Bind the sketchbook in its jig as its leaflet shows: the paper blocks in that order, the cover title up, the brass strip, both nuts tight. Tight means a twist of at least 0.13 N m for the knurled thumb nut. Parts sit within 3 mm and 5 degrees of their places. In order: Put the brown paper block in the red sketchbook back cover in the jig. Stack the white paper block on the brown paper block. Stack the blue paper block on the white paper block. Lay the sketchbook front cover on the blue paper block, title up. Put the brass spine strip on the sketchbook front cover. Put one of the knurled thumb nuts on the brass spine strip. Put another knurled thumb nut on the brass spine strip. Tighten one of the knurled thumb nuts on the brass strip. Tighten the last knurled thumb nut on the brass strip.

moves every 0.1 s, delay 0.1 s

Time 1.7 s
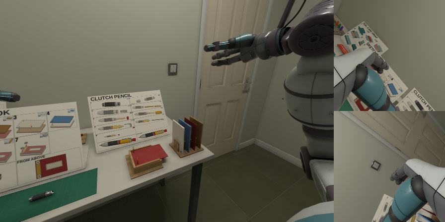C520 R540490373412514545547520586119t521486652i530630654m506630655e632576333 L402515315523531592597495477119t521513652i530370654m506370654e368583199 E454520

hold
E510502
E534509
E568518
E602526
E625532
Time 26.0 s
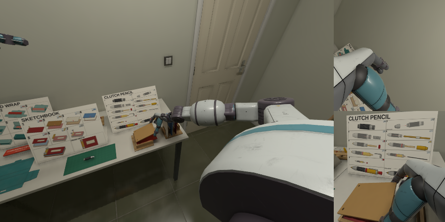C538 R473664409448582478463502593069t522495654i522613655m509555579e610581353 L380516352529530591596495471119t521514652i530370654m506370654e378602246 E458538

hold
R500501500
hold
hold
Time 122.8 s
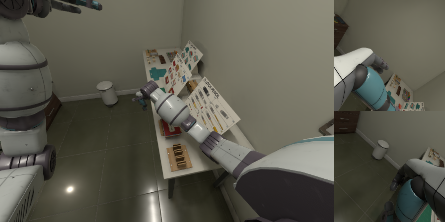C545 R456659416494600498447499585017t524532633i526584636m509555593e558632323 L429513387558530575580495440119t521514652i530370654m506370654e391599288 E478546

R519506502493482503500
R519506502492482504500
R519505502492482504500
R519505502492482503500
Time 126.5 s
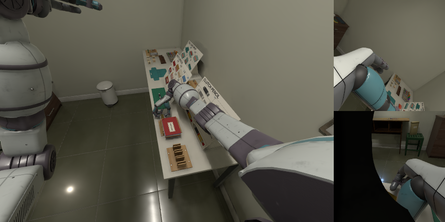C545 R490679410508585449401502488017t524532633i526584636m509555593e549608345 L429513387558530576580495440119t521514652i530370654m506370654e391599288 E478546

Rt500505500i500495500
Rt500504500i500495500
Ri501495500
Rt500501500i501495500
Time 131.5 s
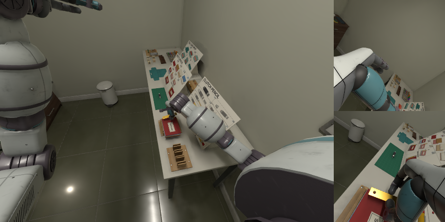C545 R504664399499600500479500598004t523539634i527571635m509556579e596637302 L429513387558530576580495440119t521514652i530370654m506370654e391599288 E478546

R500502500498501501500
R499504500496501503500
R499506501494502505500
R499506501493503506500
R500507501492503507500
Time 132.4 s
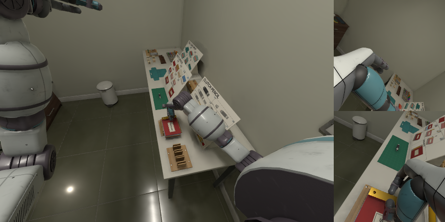C545 R503668399486598485485513598004t523539634i527571636m509556579e593639301 L429513387558530576580495440119t521514652i530370654m506370654e391599288 E478546

hold
hold
R500502500
R500503500501499501500
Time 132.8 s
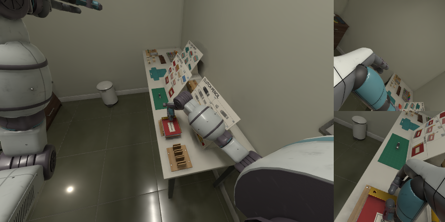C545 R503669399484597483485515598004t523539634i527572636m509556579e593639301 L429513387558530576580495440119t521514652i530370654m506370654e391599288 E478546

R500504500
R501505500
R500505500
R500504500
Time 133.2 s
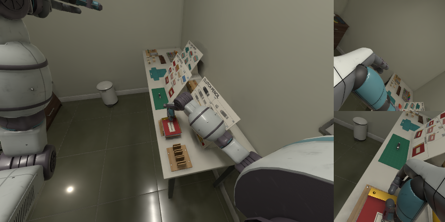C545 R503670399483597484484514598004t524539634i527572636m509556579e593639300 L429513387558530575580495440119t521514652i530370654m506370654e391600288 E478546

hold
hold
R500502500500499499500
hold
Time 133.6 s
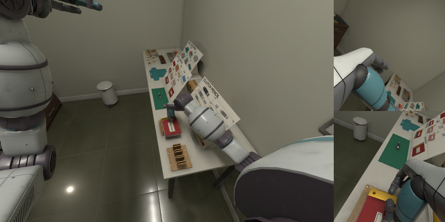C545 R503670399483597484484513598004t524539634i527572636m509556579e593639300 L429513388558530575580495440119t521514652i530370654m506370654e391600289 E478546

R500501500500500498500
R500501500501501498500
hold
R500501499500501500500
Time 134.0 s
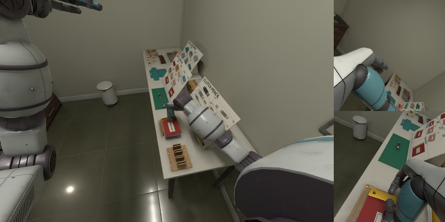C545 R503670399485598484484513598004t524539634i527572636m509556579e593639301 L429513387558530575580495440119t521514652i530370654m506370654e391600288 E478546

hold
R501502499500502500500
hold
hold
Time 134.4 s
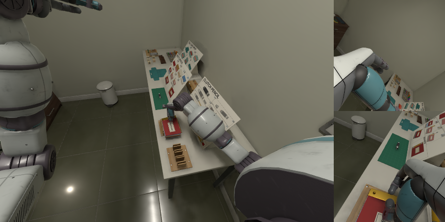C545 R503670399485598485486513598004t524539634i527572636m509556579e593639300 L429513387558530576580495440119t521514652i530370654m506370654e391599288 E478546

R500502500499500501500
hold
R500500501500499502500
R500501500500499502500
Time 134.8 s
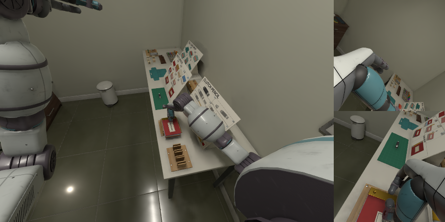C545 R503671399484598484487514598004t524539634i527572636m509556579e593639300 L429513387558530576580495440119t521514652i530370654m506370654e391599288 E478546

hold
hold
R500501500
hold
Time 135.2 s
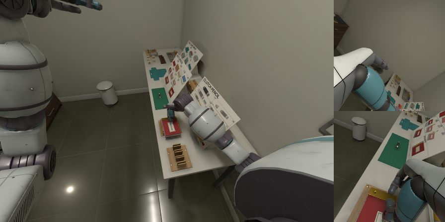C545 R503671399483597484485513598004t524539634i527572636m509556579e593640299 L429513387558530576580495440119t521514652i530370654m506370654e391599288 E478546

R500501500
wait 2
Rt501505498i500497499
Rt500501500i500499500
Rt500499500i500501500
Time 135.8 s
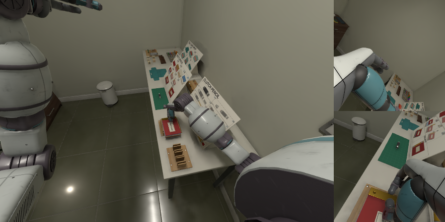C545 R503671399483597484485513598004t524539634i527572636m509556579e593640299 L429513387558530576580495440119t521514652i530370654m506370654e391599288 E478546

hold
Rt500498500i500502500
Rt500498500i500502500
Rt500495500i499507500m500500501
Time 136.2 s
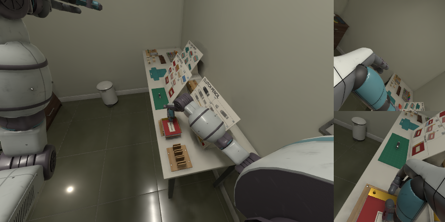C545 R503671399483597484485513598006t524538634i527573636m509556579e593640299 L429513387558530576580495440119t521514652i530370654m506370654e391600288 E478546

Rt500492501i498513499m500499506
Rt500492501i498516499m500500507
Rt500496499i499508499m500500507
Rt500500499i500501500m500500507
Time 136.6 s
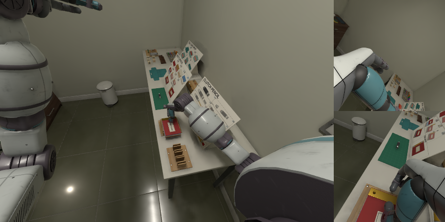C545 R503671399483597484485513598021t524530635i525587635m509555585e593640299 L429513387558530576580495440119t521514652i530370654m506370654e391599288 E478546

Rm500499506
Rm500499505
Ri500499500
R500498500
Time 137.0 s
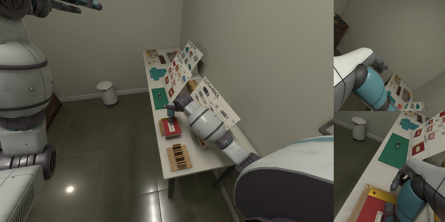C545 R503671399483597484485513598019t524531634i525586635m509554591e593640299 L429513387558530576580495440119t521514652i530370654m506370654e391599288 E478546

R500495500
R500488500501500499500
R501482499503499498500
R501477498506498496500
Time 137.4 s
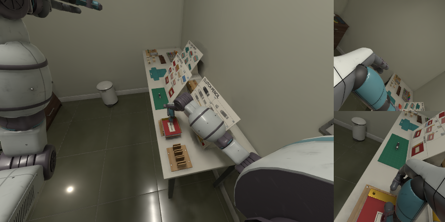C545 R503669399483597485486513598018t524531634i525585635m509554592e593639300 L429513387558530575580495440119t521514652i530370654m506370654e391599288 E478546

R502476497509497494500
R502475496511497493500e512493503
R502476496512497493500
R502480497511497493500
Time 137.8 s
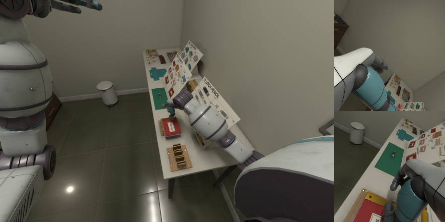C545 R504660398490599496483503598018t524531634i525585635m509554592e597637301 L429513387558530575580495440119t521514652i530370654m506370654e391599288 E478546

R501486498508497495500
R500492499504498497500
hold
R500499500501500499500
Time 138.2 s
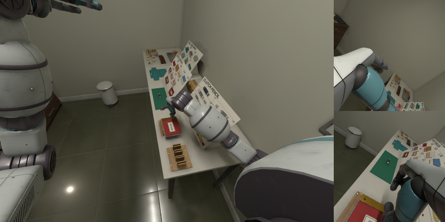C545 R505653398497600508479492597018t524531634i525585635m509554592e600635301 L429513387558530575580495440119t521514652i530370654m506370654e391599288 E478546

hold
R500500500500500500500
hold
hold
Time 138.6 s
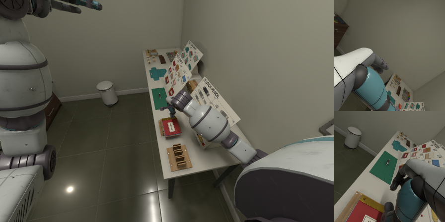C545 R505653398498600508479491597018t524531634i525585635m509554592e600635301 L429513387558530575580495440119t521514652i530370654m506370654e391599288 E478546

hold
Re492508494
Re483515487
R500501499e476520483
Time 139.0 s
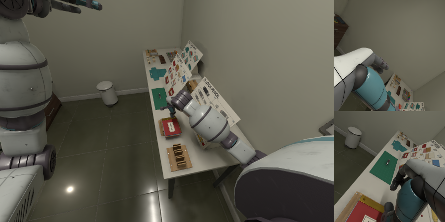C545 R505653398498600508479492597018t524531634i525585635m509554592e599636301 L429513387558530575580495440119t521514652i530370654m506370654e391599288 E478546

Re475519484
Re477517485
hold
hold
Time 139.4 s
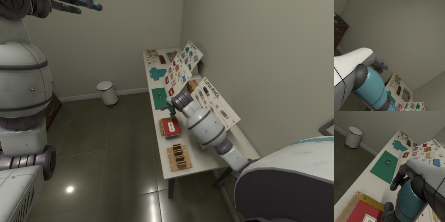C545 R505653397497600508479492597018t524531634i525585635m509554592e589644294 L429513387558530575580495440119t521514652i530370654m506370654e392600288 E478546

hold
R501500499
R506495499500501500500
R512488498499502500500
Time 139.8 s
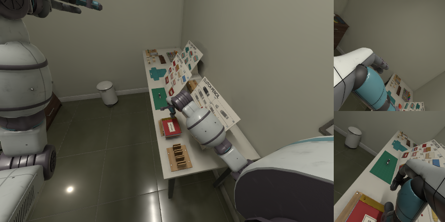C545 R505653397498600508479492597018t524531634i525585635m509554592e588644294 L429513387558530575580495440119t521514652i530370654m506370654e391599288 E478546

R522479496498503499500
R530472495497504499500
R536467494497504499500
R539465493497504499500
